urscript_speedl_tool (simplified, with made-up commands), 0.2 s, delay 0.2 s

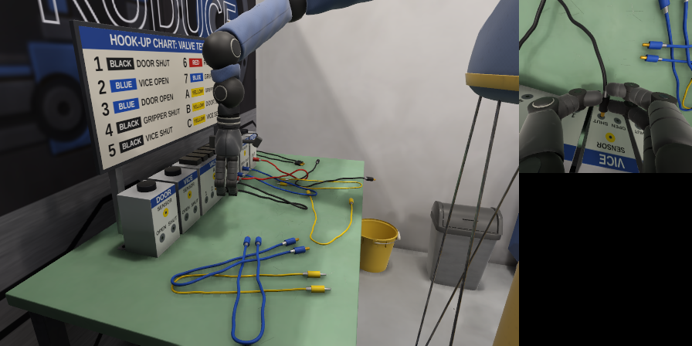R -83 337 801, -3 100 0, -5 0 -100, 5, tips 0 -16 158, 15 9 160, -15 14 161. Base. Camera 1287, 0 33 94, 100 0 0

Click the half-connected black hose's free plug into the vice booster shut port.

speedl(in_tool([-0.073, 0.018, 0.145, 0.00, -0.02, 0.09]), a=5)
rq_move(255)
set_thumb([0.000, 0.000, 0.000])
set_index([0.000, 0.000, 0.000])
set_middle([0.000, 0.000, 0.000])
set_base([0.000, 0.000, 0.00])
